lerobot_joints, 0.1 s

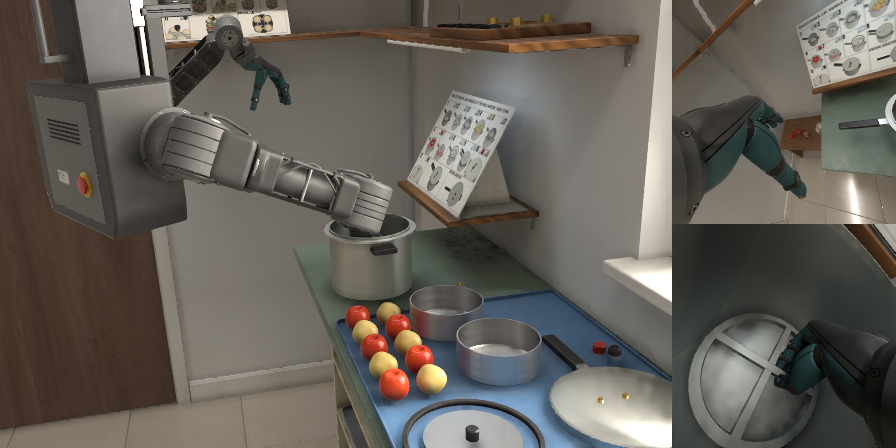R joints 62 25 -87 79 -138 76 -93, 582 -114 25, -22 6 -97, 88 -43 -22, 7, tips 14 31 124, 21 54 124, 4 54 125, -12 55 121. L joints 72 46 -39 103 57 -102 37, 579 264 450, 0 0 -100, -100 0 0, 96, tips 15 12 123, 21 -106 124, 4 -106 125, -13 -107 122. Torso joints 451. Base. Camera -530 -1239 687, 63 71 -31, 74 -67 -6
{"right_j1.pos": 62.3, "right_j2.pos": 25.0, "right_j3.pos": -87.4, "right_j4.pos": 78.8, "right_j5.pos": -138.4, "right_j6.pos": 76.5, "right_j7.pos": -92.9, "right_grip.pos": 8, "right_thumb_x.pos": 14.0, "right_thumb_y.pos": 31.5, "right_thumb_z.pos": 124.1, "right_index_x.pos": 21.2, "right_index_y.pos": 53.6, "right_index_z.pos": 124.4, "right_middle_x.pos": 3.5, "right_middle_y.pos": 54.3, "right_middle_z.pos": 124.5, "right_ring_x.pos": -12.1, "right_ring_y.pos": 54.7, "right_ring_z.pos": 121.0, "left_j1.pos": 72.3, "left_j2.pos": 46.2, "left_j3.pos": -39.3, "left_j4.pos": 103.4, "left_j5.pos": 57.1, "left_j6.pos": -101.8, "left_j7.pos": 37.3, "left_grip.pos": 100, "left_thumb_x.pos": 15.0, "left_thumb_y.pos": 12.0, "left_thumb_z.pos": 123.1, "left_index_x.pos": 21.1, "left_index_y.pos": -105.6, "left_index_z.pos": 124.2, "left_middle_x.pos": 4.0, "left_middle_y.pos": -106.2, "left_middle_z.pos": 125.3, "left_ring_x.pos": -12.6, "left_ring_y.pos": -106.9, "left_ring_z.pos": 121.5, "t1.pos": 451.4, "forward.pos": 0.0, "left.pos": 0.0, "turn_left.pos": 0.0}

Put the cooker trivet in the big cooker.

{"right_j1.pos": 62.2, "right_j2.pos": 25.0, "right_j3.pos": -87.5, "right_j4.pos": 78.6, "right_j5.pos": -138.5, "right_j6.pos": 76.1, "right_j7.pos": -92.9, "right_grip.pos": 0, "right_thumb_x.pos": 12.6, "right_thumb_y.pos": 47.5, "right_thumb_z.pos": 118.7, "right_index_x.pos": 20.2, "right_index_y.pos": 46.6, "right_index_z.pos": 121.4, "right_middle_x.pos": 4.5, "right_middle_y.pos": 50.3, "right_middle_z.pos": 122.5, "right_ring_x.pos": -12.6, "right_ring_y.pos": 54.0, "right_ring_z.pos": 120.3, "left_j1.pos": 72.3, "left_j2.pos": 46.2, "left_j3.pos": -39.2, "left_j4.pos": 103.4, "left_j5.pos": 57.1, "left_j6.pos": -101.8, "left_j7.pos": 37.3, "left_grip.pos": 100, "left_thumb_x.pos": 15.0, "left_thumb_y.pos": 12.0, "left_thumb_z.pos": 123.1, "left_index_x.pos": 21.1, "left_index_y.pos": -105.6, "left_index_z.pos": 124.2, "left_middle_x.pos": 4.0, "left_middle_y.pos": -106.2, "left_middle_z.pos": 125.3, "left_ring_x.pos": -12.6, "left_ring_y.pos": -106.9, "left_ring_z.pos": 121.5, "t1.pos": 451.5, "forward.pos": -0.2, "left.pos": 0.1, "turn_left.pos": 0.0}
